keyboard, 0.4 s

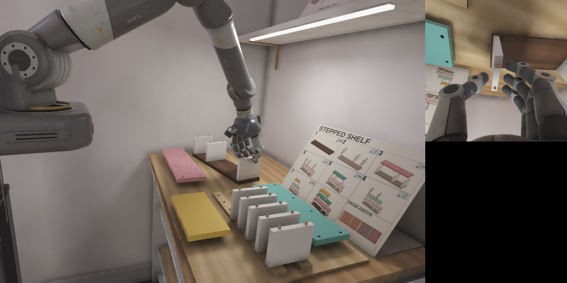R 170 294 977, 24 94 24, -56 -7 82, 30, tips 0 -28 176, 30 26 178, 0 26 178, -30 26 179. Base. Camera 419, 2 25 97, 100 -6 0

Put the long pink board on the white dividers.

> a30 r58 w10 k2 q7 l1 z20 thumb 0 -9 0 index 0 8 0 middle 0 8 0 ring 0 9 0
